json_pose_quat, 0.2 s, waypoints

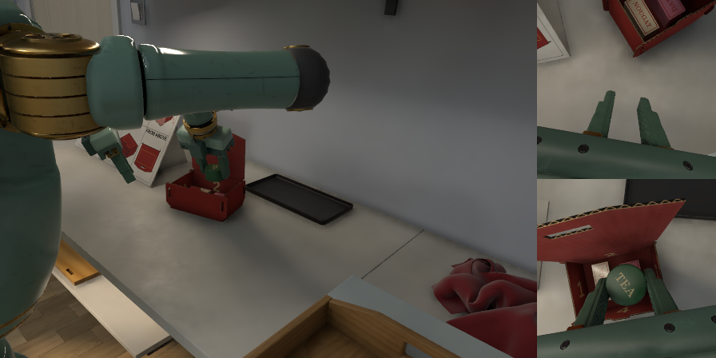R 526 -166 99, 42 1 -91, 3 -100 0, 45. L 416 -9 94, 32 -27 -91, -68 -74 -1, 30. Base. Camera -258 -651 478, 84 37 -39, 43 -90 6
{"right": {"position": [0.526, -0.166, 0.099], "rotation": [0.003, -0.977, -0.013, -0.215], "gripper": 0.045}, "left": {"position": [0.416, -0.009, 0.094], "rotation": [0.071, 0.909, -0.357, 0.202], "gripper": 0.030}, "base": [0.000, 0.000, 0.000]}

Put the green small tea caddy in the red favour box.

{"right": {"position": [0.526, -0.166, 0.096], "gripper": 0.035}, "left": {"position": [0.416, -0.008, 0.094], "rotation": [0.072, 0.910, -0.356, 0.202]}}
